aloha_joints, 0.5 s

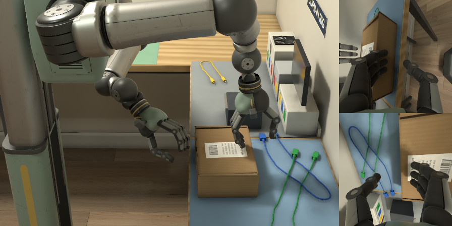R joints 101 6 -120 97 -63 -2 -2, 518 -15 117, 17 -5 -98, -99 -3 -17, 69, tips 0 -44 145, 23 42 147, 0 42 147, -23 42 146. L joints 16 39 -107 130 64 -39 29, 292 -2 55, 65 -48 -59, -68 -2 -73, 34, tips 0 27 145, 23 -25 146, 0 -25 147, -23 -26 146. Torso joints 795. Base. Camera 336 -1308 943, -4 86 -50, 100 4 -2
[0.274, 0.684, -1.871, 2.264, 1.115, -0.684, 0.509, 0.27, 0.000, 0.027, 0.145, 0.023, -0.025, 0.146, 0.000, -0.025, 0.147, -0.023, -0.026, 0.146, 1.768, 0.098, -2.102, 1.687, -1.095, -0.033, -0.030, 0.55, 0.000, -0.044, 0.145, 0.023, 0.042, 0.147, 0.000, 0.042, 0.147, -0.023, 0.042, 0.146, 0.795, 0.000, 0.000, 0.000]

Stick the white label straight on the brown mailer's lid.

[0.294, 0.602, -1.829, 2.169, 1.053, -0.732, 0.572, 0.28, 0.000, 0.028, 0.145, 0.023, -0.026, 0.146, 0.000, -0.025, 0.147, -0.023, -0.026, 0.146, 1.726, 0.080, -2.124, 1.652, -1.072, -0.066, -0.042, 0.54, 0.000, -0.045, 0.145, 0.023, 0.042, 0.146, 0.000, 0.043, 0.146, -0.023, 0.043, 0.146, 0.795, 0.000, 0.000, 0.000]
